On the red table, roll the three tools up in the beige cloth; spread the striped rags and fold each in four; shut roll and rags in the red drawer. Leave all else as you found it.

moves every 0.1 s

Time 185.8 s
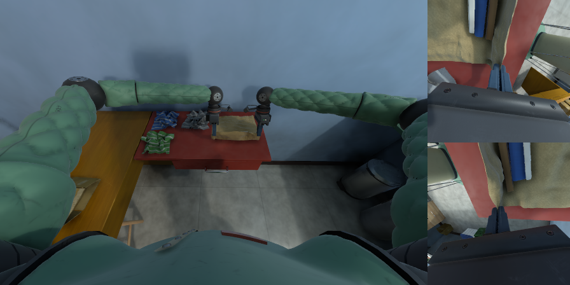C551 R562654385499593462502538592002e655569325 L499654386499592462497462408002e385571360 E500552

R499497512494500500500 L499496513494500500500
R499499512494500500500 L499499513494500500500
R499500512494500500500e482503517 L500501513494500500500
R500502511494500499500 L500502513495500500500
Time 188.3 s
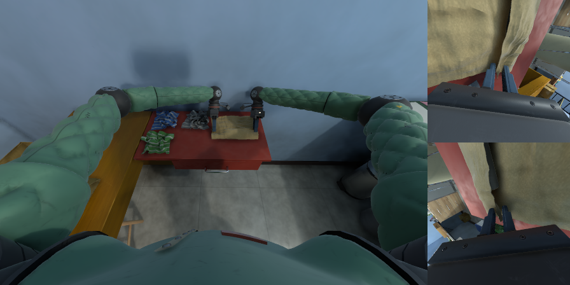C552 R562664399498579438502562579016e638577339 L499664402499579438498438421016e403582363 E500552

L500498499
hold
hold
hold
R500494504503500500503 L499495503504500500503
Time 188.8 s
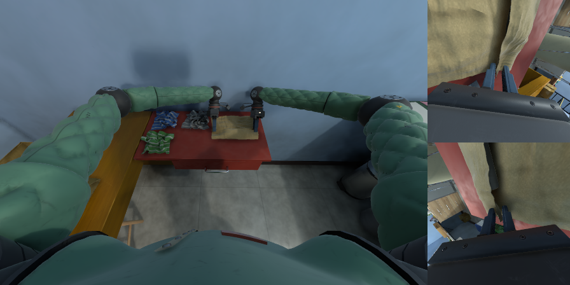C552 R562664399498579438502562579016e638577339 L500664402499579438498438421016e403582363 E500552

R500489509507500500508 L499490508507500500508
R499485515512500500500e499490503 L499485515512500500500
R499484518515500499506e500487503 L499484519515500500515
R500483522516500499500 L498483522516500499500
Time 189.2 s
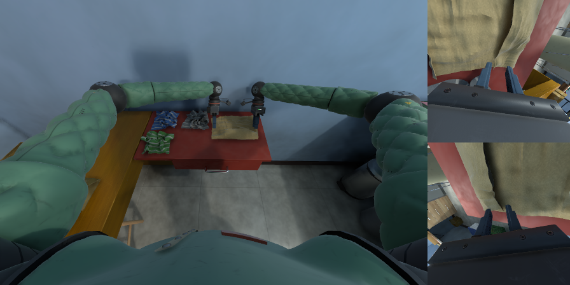C552 R563659405499587451502549587030e640572338 L500659408499587451498451413031e400576363 E500552

R499483524516500500507 L498484523516500499506e500484503
R498486525516500500500 L498486524516500500500e502484503
R499487526516500500504 L498488524516500500504e503487503
R499491527516500500500 L498492524516500500500
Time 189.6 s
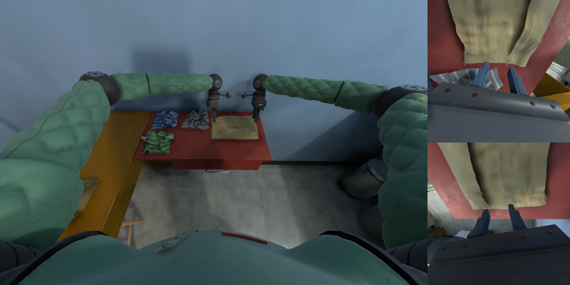C552 R562654416499596472503528596041e642567337 L499654418500596472497472404041e398568364 E500552

R499495528516500499500 L498494525516500500500
R498499530515500499500 L497499526515500499500
R498502531514500500500 L497502525514500499500
R498503525511500500500 L498503519511500500500
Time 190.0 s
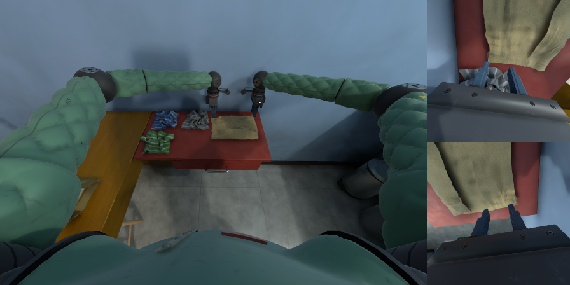C552 R562653429500600492503508600041e641567338 L499654429500600493497493400041e396566364 E500552

R499502518508500500500e489504508 L500502514508500500500
R499500508 L500500507
hold
hold
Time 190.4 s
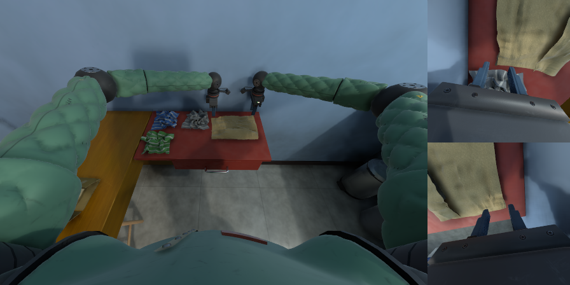C552 R562655434500600499503501600041e641567338 L499655433500600500497500400041e397566364 E500552

R499498499
hold
hold
R499502499 L499502499
R499506500 L499505499500500500495
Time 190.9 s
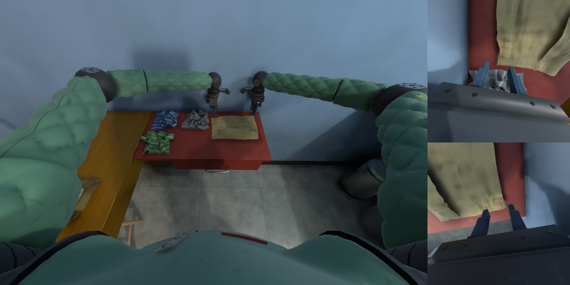C552 R562655434500600499503501600041e640567339 L499655433501600500497500400041e397566364 E500552

R498510501 L498509500e510508502
R498513501499500500497 L498511500501500500496
R498515500 L499513500
R499515500499500500500 L499515499500500500500
